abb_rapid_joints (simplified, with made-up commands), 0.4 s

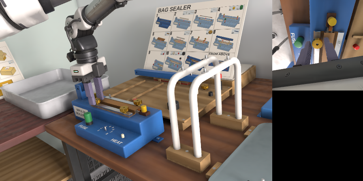R joints 45 105 -104 130 -88 70 -15, 591 106 62, 0 0 -100, 99 13 0, 31. Torso joints 660. Base. Camera 113 -473 328, 71 62 -33, 60 -78 -15
MoveAbsJ [45.3,104.6,-104.4,130.1,-87.9,69.8,-14.9], v10, fine, tool0;
g_MoveTo 31.0;
Set_torso [660.5];
Set_base [0.0,0.0,0.0];

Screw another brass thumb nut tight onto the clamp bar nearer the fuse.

MoveAbsJ [45.2,103.9,-104.0,129.9,-88.1,70.8,-67.5], v10, fine, tool0;
Set_base [0.0,-0.1,0.0];
